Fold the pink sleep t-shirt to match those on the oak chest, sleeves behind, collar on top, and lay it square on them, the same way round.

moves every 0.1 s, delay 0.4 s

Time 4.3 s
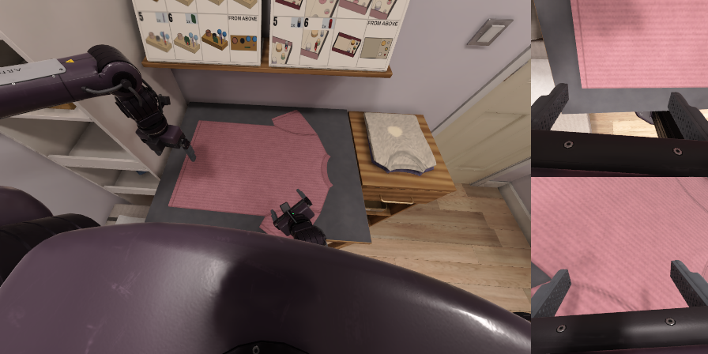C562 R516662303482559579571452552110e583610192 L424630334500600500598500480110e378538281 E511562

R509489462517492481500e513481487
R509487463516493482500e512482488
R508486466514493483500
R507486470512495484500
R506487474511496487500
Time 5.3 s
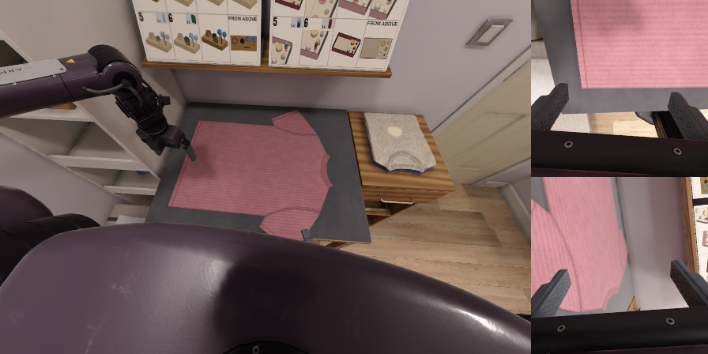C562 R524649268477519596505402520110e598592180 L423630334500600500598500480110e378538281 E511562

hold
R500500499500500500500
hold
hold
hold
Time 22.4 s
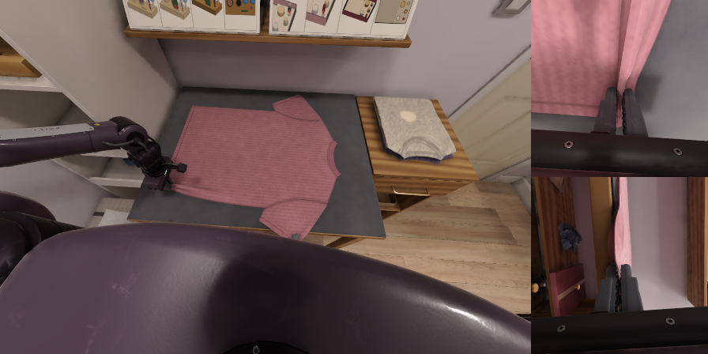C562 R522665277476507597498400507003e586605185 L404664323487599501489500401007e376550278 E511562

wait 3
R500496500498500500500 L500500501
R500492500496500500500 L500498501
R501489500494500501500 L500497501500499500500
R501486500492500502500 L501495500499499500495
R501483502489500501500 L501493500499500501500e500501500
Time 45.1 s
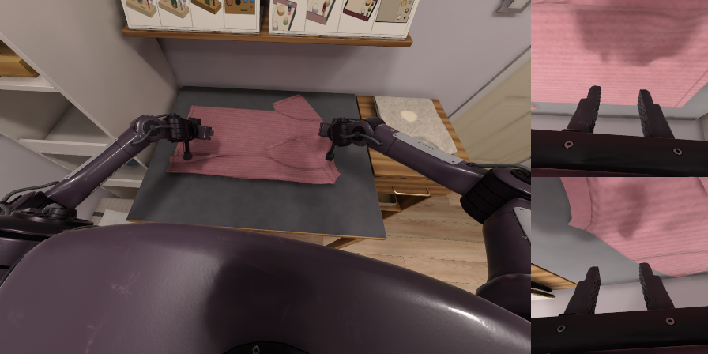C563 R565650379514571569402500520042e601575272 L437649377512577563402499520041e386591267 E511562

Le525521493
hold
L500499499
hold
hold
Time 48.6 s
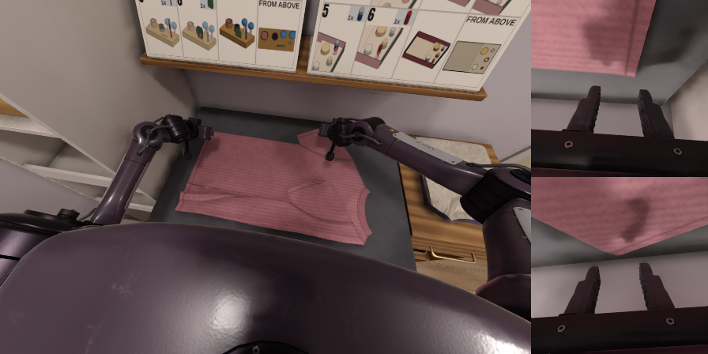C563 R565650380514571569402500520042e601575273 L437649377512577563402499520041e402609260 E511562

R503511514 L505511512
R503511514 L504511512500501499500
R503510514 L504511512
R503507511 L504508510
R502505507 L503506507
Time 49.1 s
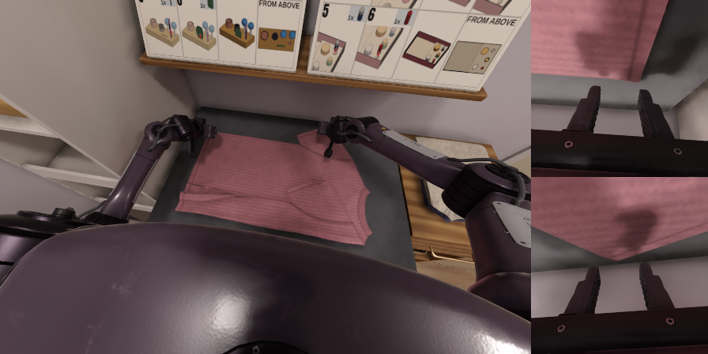C563 R566655387514571569402500520042e595577276 L439655383512577563402499520041e404609264 E511562

R501502503 L502502502
hold
hold
L500499499
hold
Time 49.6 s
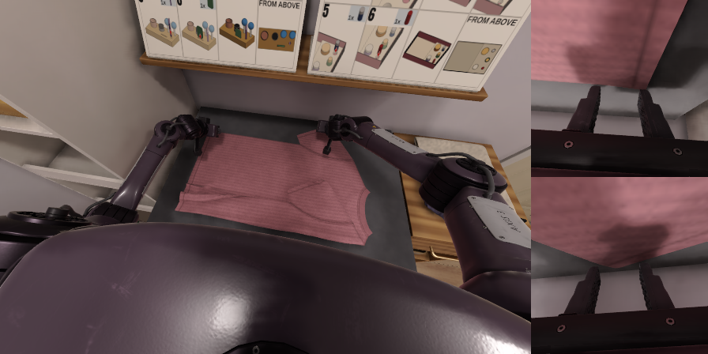C563 R567661393514571569402500520042e587579280 L441661389514577563402500521041e408609270 E511562

hold
R500500500
hold
hold
hold
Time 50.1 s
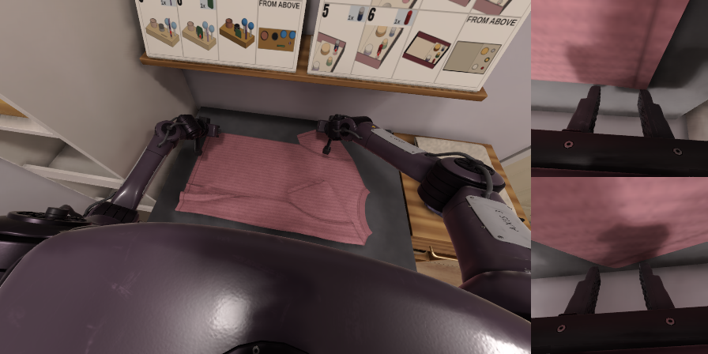C563 R567661393514571569402500520042e587579280 L441661389513577563402500521041e408609270 E511562

hold
L501500499
R500500499 L501501499
R500501499 L500502499
L500502499
R501500498 L500502499
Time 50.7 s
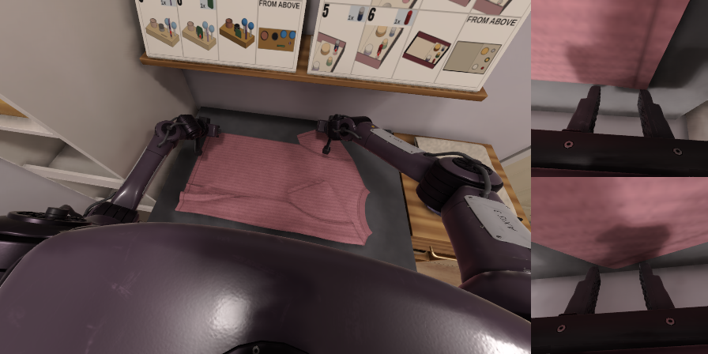C563 R567661394514571569402500520042e586579281 L441661389513577563402500521041e408609270 E511562

R501500498 L501502499
R501501498 L501502498
L501502498
R501501499500501500497
R501501499500501500496 L501503498500500500500
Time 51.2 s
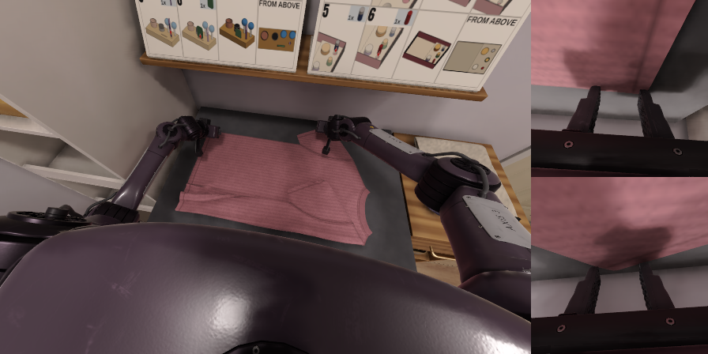C563 R567662394514571569402500520042e586580281 L441663389513577563402500521041e408609270 E511562

R500500499500500500509
R500500499
hold
hold
R500500498
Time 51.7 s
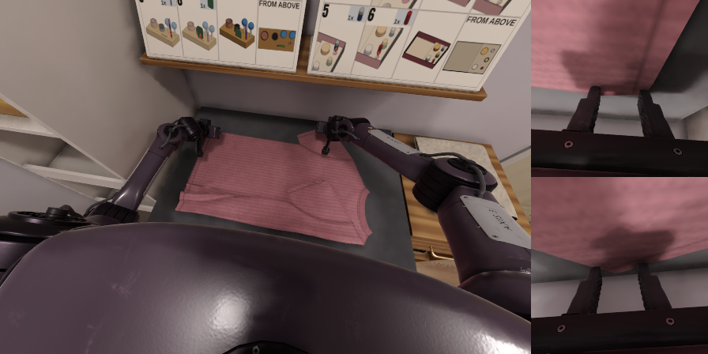C563 R567662394514571569402500521038e585580281 L441663389513576563402500520041e408609270 E511562

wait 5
R500501499 L501504499
hold
hold
hold
R500502499
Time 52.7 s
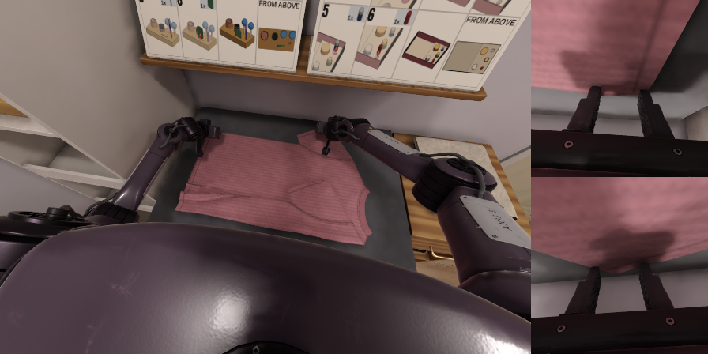C562 R567663394514571569402500521041e585580281 L441663390513576563402500521041e408609270 E511562

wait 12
L501505498
hold
hold
L501504498
hold
hold
hold
hold
L501505499
hold
L501504498
hold
hold
hold
hold
hold
hold
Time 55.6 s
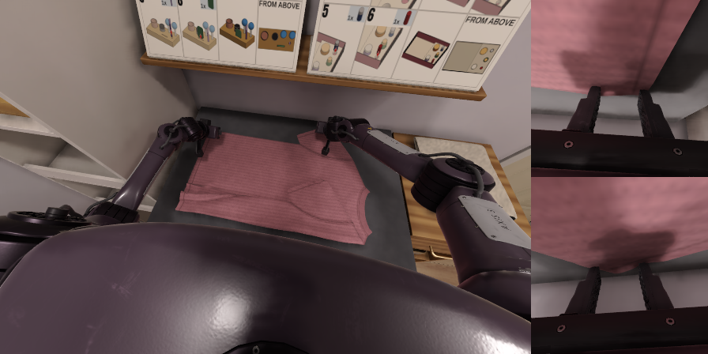C562 R567663394514571569402500521041e584580282 L441663390513576564402500521041e408609271 E511562

L501505499
hold
L501504498
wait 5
L501505499
hold
hold
hold
L501504498
hold
hold
hold
hold
R501502499500500500493 L501505498499500500494
L502505498
R500502499500500500490 L503505498499500500490
hold
R501502498499500499493 L503504498499501500493
hold
R501502499500500500495 L503504498499500500494
L503504497
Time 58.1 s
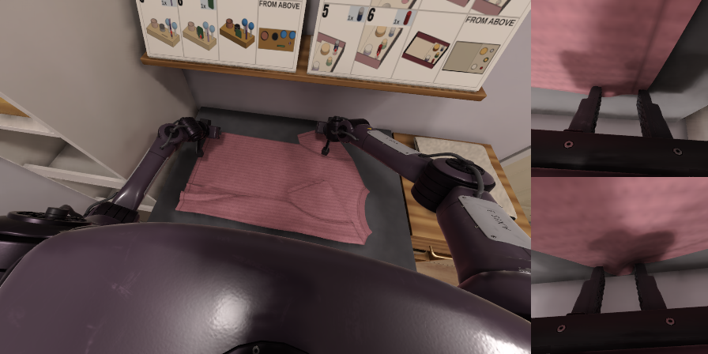C562 R567663394514570570402499521032e584581282 L441663390513576564402500520032e408609271 E511562

R502502499499500500494 L503504497499500500495
L504504497
R502502498500500500495 L504504497499501500495
hold
R502502499499500499497 L503503497499500500497
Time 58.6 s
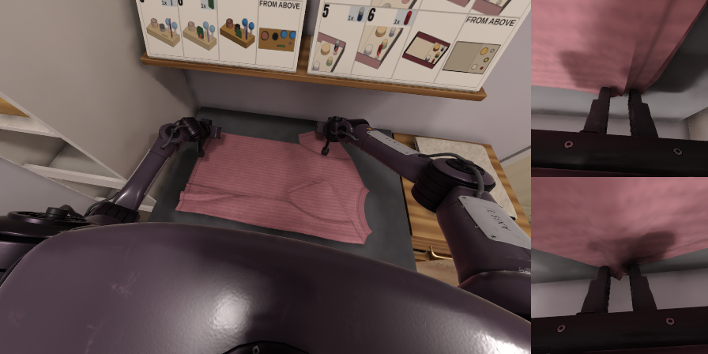C562 R567663394514570570402500521015e584581282 L442663390513576564402500520015e408609271 E511562

L504503497
R502503498500500500495 L504503498499500500495
R502502498 L504503498
hold
hold
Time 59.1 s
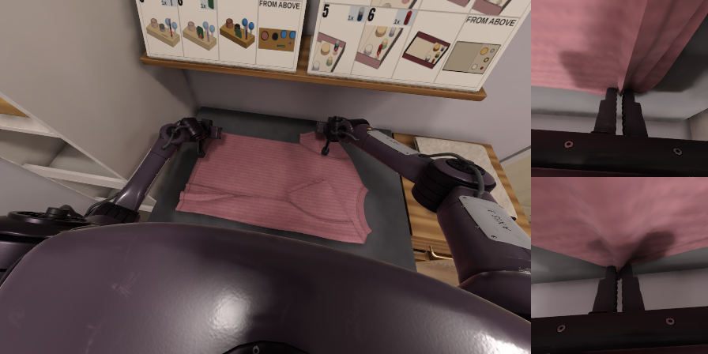C562 R567663394514571569402500520005e584580282 L443663389513576564402500520006e408609270 E511562

hold
L503504498
R502503499
hold
L502504498499501500500
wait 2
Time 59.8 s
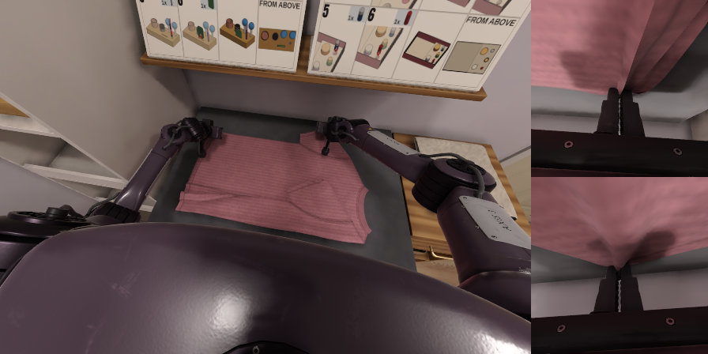C562 R567663394514570570402500520003e585581281 L444663389513576564402500520002e409609271 E511562

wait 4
R502500498 L502503498
R502498498 L502501497
R502494498 L502499497
R501490496 L501496497
R500486495 L501493496
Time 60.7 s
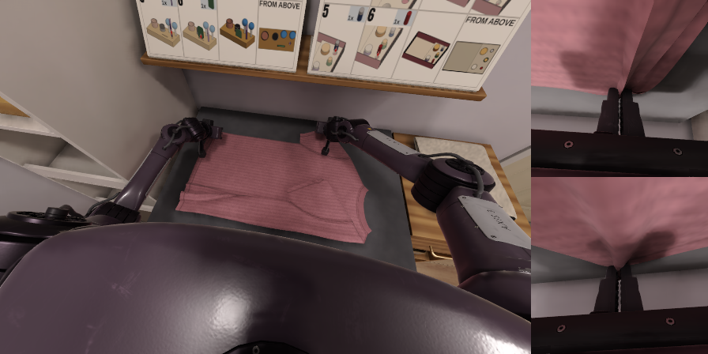C562 R567663394514570570402500520003e585580281 L444663389513576563402500520002e409609271 E511562

R499484493500500500500 L500491496
R500484491 L500490496
R499486489 L499490495
R498487487 L499490494
R498487485 L499491493
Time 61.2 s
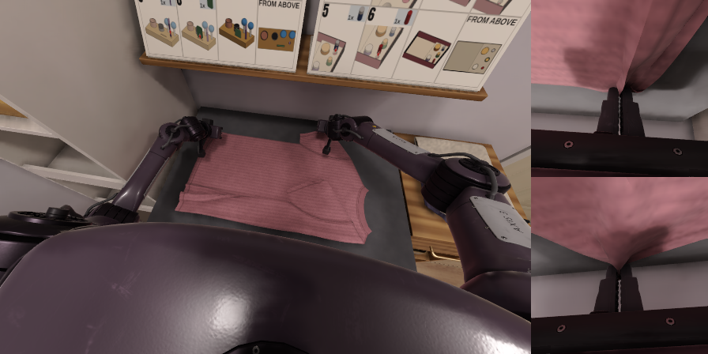C563 R567657392514571569402500520003e589578279 L444660387513577563402500521002e408609269 E511562

R498487482499500500500 L499491492
R497488479 L499491491
R497489477 L498491490
R497490476 L498492489
R497492475 L498493489e499502493
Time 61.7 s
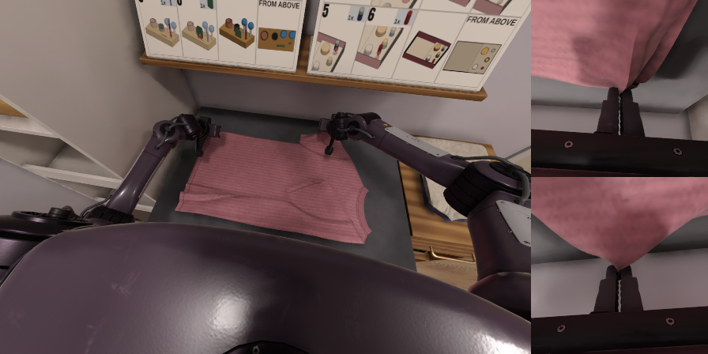C563 R565650385514571569402500520003e597575275 L443656385513577563402500521002e405609267 E511562

R496494476499500501500 L498494489
R498496485 L500495493
hold
hold
hold
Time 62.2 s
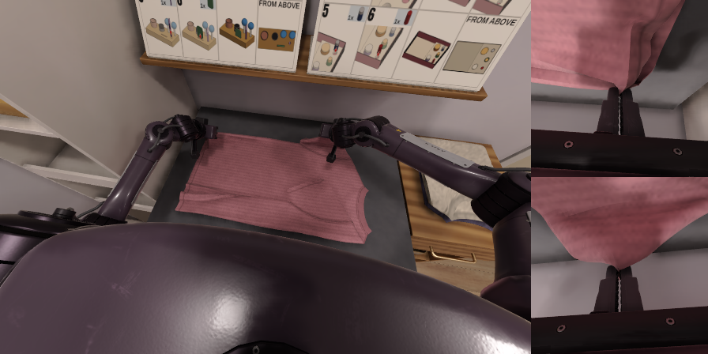C563 R563645372514572568402500520003e605574268 L442652379513577563402500521002e403609263 E511562

hold
hold
R500499498
hold
R500500498
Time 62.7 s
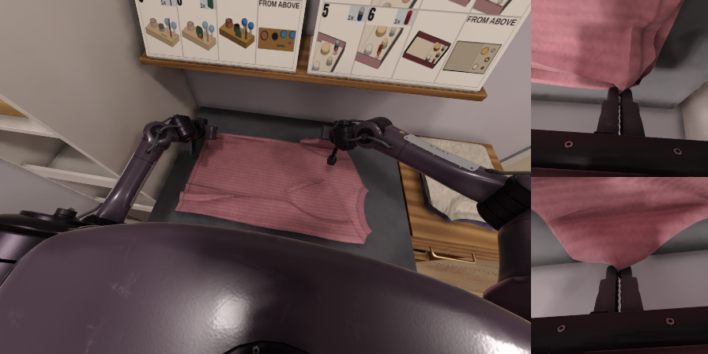C563 R563645371514572568402500520003e606574268 L442652379513577563402500521002e403609262 E511562

hold
hold
L500499499
R500499497 L500499498
R499497488 L499497495
R497495478 L498495490
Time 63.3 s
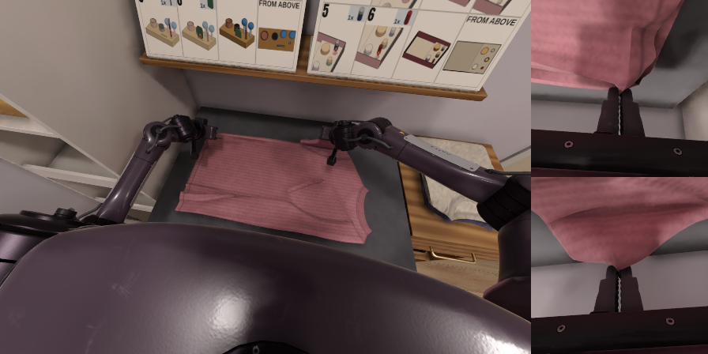C563 R563645371514572568402500520003e606574268 L442652379513577563402500521002e403609263 E511562

R496494472499500500500 L498494487
R496494471 L498495487
R496495472 L498495488
R496495472499500500500 L498496488
R496494471 L498497487
R496493471499501500500 L498497487
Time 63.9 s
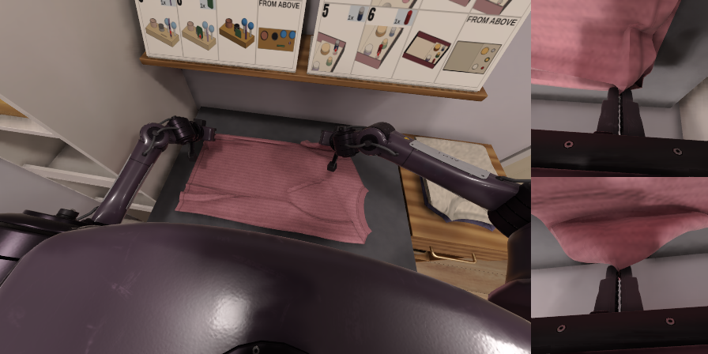C563 R561643361514573567402500520003e610573262 L441650375513577563402500521002e401608259 E511562

R496494471 L497497487e499501491
R496495471498500500500 L497498488
R496495472 L498499488
R496495472499500500500 L498499488
R496497471499500500500 L498499488
